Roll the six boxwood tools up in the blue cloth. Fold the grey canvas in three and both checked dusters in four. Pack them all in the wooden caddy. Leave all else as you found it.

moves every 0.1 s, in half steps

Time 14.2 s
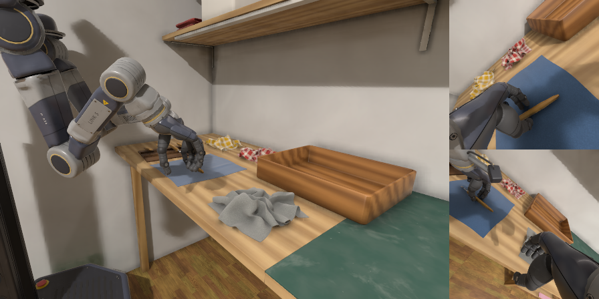C515 R476552392500600500581500559044t515518624i521576625m504576625r488577622l472579609e405548401 L474573466500600500419500442025t515473624i524433626m506433625r490460566l479461559e382540484

L495460506
L494460508
L487466518
L477472533
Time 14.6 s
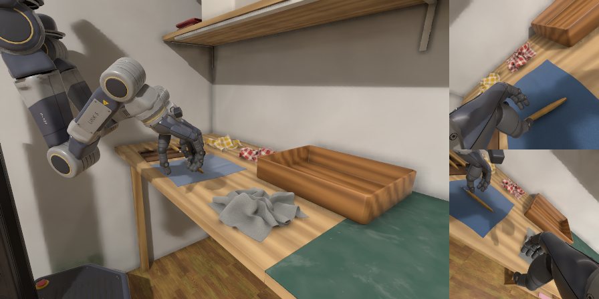C515 R476552392500600500581500559044t515518624i521576625m504576625r488577622l472579609e405548401 L472566468500600500419500442025t515473624i524433626m506433625r490460566l479461559e382540484

L467478555500502500500
L458482573500504500500
L449484586500504500500
L444486593500504500500
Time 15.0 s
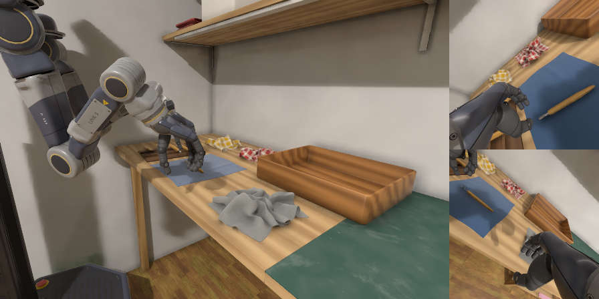C515 R476552392500600500581500559044t515518624i521576625m504576625r488577622l472579609e405548401 L464562483501600500417500444025t515473624i524433626m506433625r490460566l479461559e373544488

L447490590502504501500
L453494584502504501500
L456498577500504500500
L459506571502504501500
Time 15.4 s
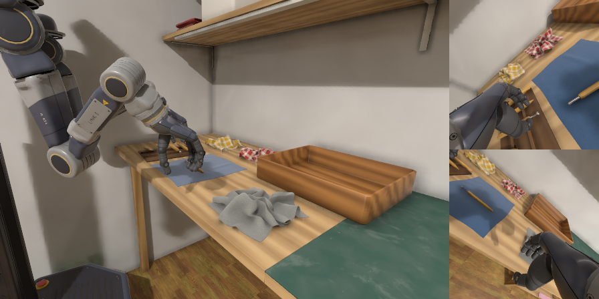C515 R476551392500600500581500559044t515518624i521576625m504576625r488577622l472579609e405548401 L452560504501600500415501447025t515473624i524433626m506433625r490460566l479461559e362547490

L464512565
L467520559
L475522546502502501500
L485522526
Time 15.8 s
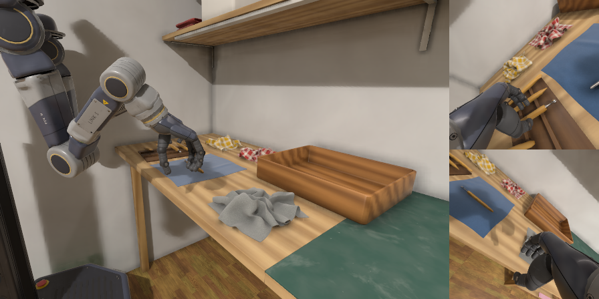C515 R476551392500600500581500559044t515518624i521576625m504576625r488577622l472579609e405548401 L446565516500600501414500449025t515473624i524433626m506433625r490460566l479461559e356549488

L492522512
L496524505
L497522501
L498518499
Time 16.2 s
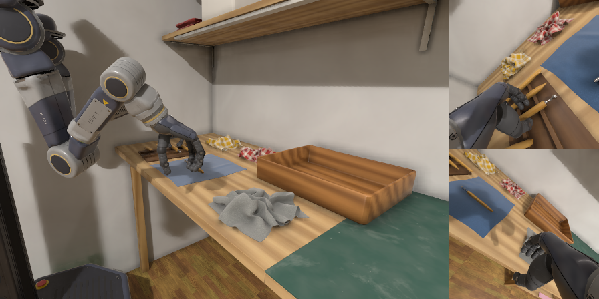C515 R476551392500600500581500559044t515518624i521576625m504576625r488577622l472579609e405548401 L446570517500600501414500448025t515473624i524433626m506433625r490460566l479461559e354549487

L498512499
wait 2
Lm501499500
hold
Lt500496500i500506500m500505500
Lm500505500
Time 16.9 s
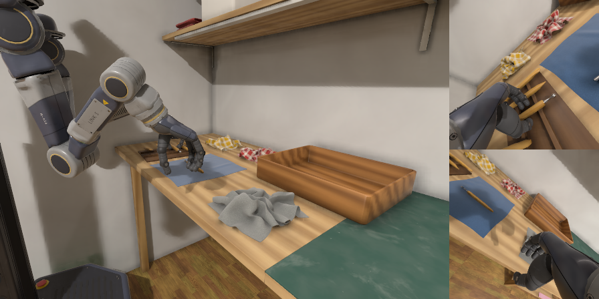C515 R476551392500600500581500559044t515518624i521576625m504576625r488577622l472579609e405548401 L446571517500600502414500448024t515473624i524434626m507433625r490460566l479461559e353550486

Lt500496500i500506500m500505500
Lt500496500i500506500m500505500
Li500505500m500505500
Lt500497500m500505500
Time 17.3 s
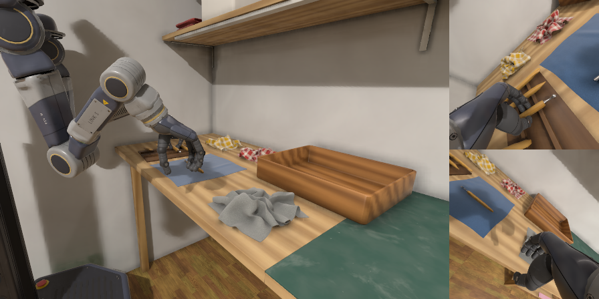C515 R476551392500600500581500559044t515518624i521576625m504576625r488577622l472579609e405548401 L446571517500600502414500448013t515468624i524441626m506439625r490460566l479461559e353550486

Lt500498499m500501499
Lt501492497i499504498m500502498r500499499l500500499
Lt502487496i498506497m499504497r500500497l501500497
Lt502486496i498507497m499505498
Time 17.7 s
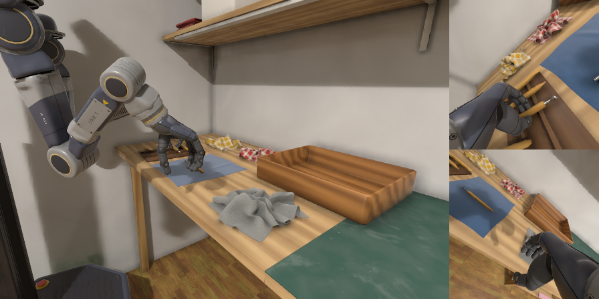C515 R476551392500600500581500559044t515518624i521576625m504576625r488577622l472579609e405548401 L446571517500600502414500448010t515467624i524442625m506441624r490460565l479461558e353550486

Lr500500497
Lm500505498r500500497l501499497
hold
Lr500500497
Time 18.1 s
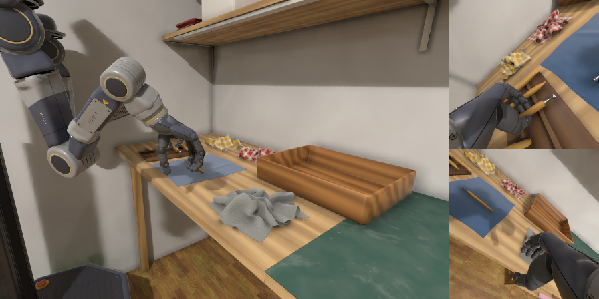C515 R476551392500600500581500559044t515518624i521576625m504576625r488577622l472579609e405548401 L446571517500600502414500448009t515466624i523442625m506442624r490460561l479460555e353550486

Lr500499497l500500498
hold
L500500500
L499488497t501489497i499507498r500499498l500499498
